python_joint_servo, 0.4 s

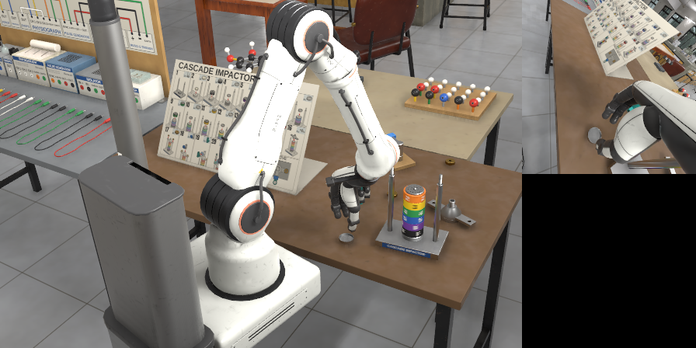R joints 8 23 131 63 42 -146, 491 69 78, -1 0 -100, 49 87 -1, 45, tips 21 33 177, 34 99 178, 9 100 178, -14 57 94, -30 56 84. Torso joints 572. Base. Camera -611 -814 1083, 58 63 -52, 71 -70 -7
arm.servo_j([0.148, 0.407, 2.284, 1.099, 0.726, -2.540])
arm.gripper.move(0.045)
arm.move_thumb(0.021, 0.033, 0.177)
arm.move_index(0.034, 0.099, 0.178)
arm.move_middle(0.009, 0.100, 0.178)
arm.move_ring(-0.014, 0.057, 0.094)
arm.move_little(-0.030, 0.056, 0.084)
torso.move(0.572)
base.move(0.000, 0.000, 0.000)

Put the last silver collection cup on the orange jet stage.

arm.servo_j([0.150, 0.479, 2.284, 1.221, 0.708, -2.679])
arm.move_index(0.034, 0.100, 0.178)
arm.move_little(-0.030, 0.055, 0.084)
